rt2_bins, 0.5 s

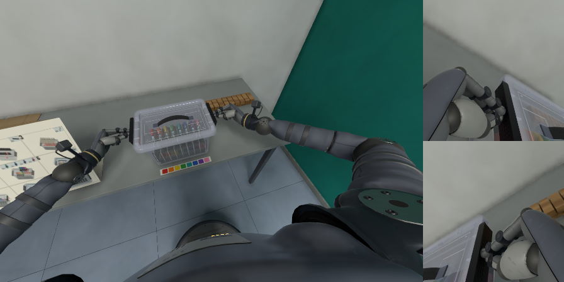R 583 -145 179, 23 94 -25, 97 -24 0, 0, tips 13 44 123, 23 47 124, 6 52 124, -10 41 60, -21 41 54. L 561 225 179, 34 -90 -26, -94 -35 -1, 0, tips 15 -44 123, 22 -50 125, 6 -49 125, -10 -42 58, -22 -41 53. Base. Camera 122 -17 626, 57 -14 -81, -24 -97 0

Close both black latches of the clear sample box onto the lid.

0 128 132 128 128 128 128 255 128 127 129 128 128 128 128 129 129 128 129 126 128 129 126 128 125 128 129 130 128 254 128 128 128 128 128 128 128 128 128 128 127 127 128 127 127 128 128 128
